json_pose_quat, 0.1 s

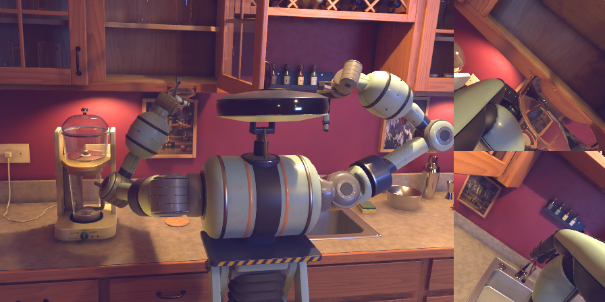R 303 -258 1443, 30 0 -96, 96 0 30, 96, tips 15 -12 123, 21 106 124, 4 106 125, -13 107 122. L 639 147 1436, 68 -70 -24, -72 -69 -2, 37, tips 15 -20 124, 21 -75 126, 4 -69 125, -13 -66 122. Camera -1094 326 1709, 95 -20 -25, -19 -98 4
{"right": {"position": [0.303, -0.258, 1.443], "rotation": [0.107, 0.700, 0.698, 0.105], "gripper": 0.096, "thumb": [0.015, -0.012, 0.123], "index": [0.021, 0.106, 0.124], "middle": [0.004, 0.106, 0.125], "ring": [-0.013, 0.107, 0.122]}, "left": {"position": [0.639, 0.147, 1.436], "rotation": [0.235, 0.723, -0.313, 0.569], "gripper": 0.037, "thumb": [0.015, -0.020, 0.124], "index": [0.021, -0.075, 0.126], "middle": [0.004, -0.069, 0.125], "ring": [-0.013, -0.066, 0.122]}}

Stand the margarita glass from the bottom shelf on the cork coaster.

{"left": {"position": [0.640, 0.147, 1.380], "rotation": [0.236, 0.724, -0.314, 0.567], "gripper": 0.022, "thumb": [0.019, -0.042, 0.119], "index": [0.020, -0.057, 0.122], "middle": [0.004, -0.064, 0.123]}}
